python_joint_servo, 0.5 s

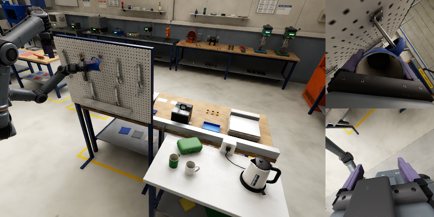R joints 160 -3 -136 62 47 107 -91, 389 41 846, 0 0 -100, 0 -100 0, 94. L joints 46 24 -3 85 -45 -4 -89, 733 212 660, 76 -63 18, -53 -44 72, 82. Torso joints 646. Base. Camera 177 -1169 1158, 59 60 -55, 73 -68 4
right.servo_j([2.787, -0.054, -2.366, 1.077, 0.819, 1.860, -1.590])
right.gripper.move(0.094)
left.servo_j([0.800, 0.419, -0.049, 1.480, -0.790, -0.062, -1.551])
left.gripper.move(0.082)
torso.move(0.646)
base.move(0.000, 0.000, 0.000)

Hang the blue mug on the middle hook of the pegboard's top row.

left.servo_j([0.816, 0.444, -0.096, 1.422, -0.742, 0.002, -1.719])
left.gripper.move(0.072)
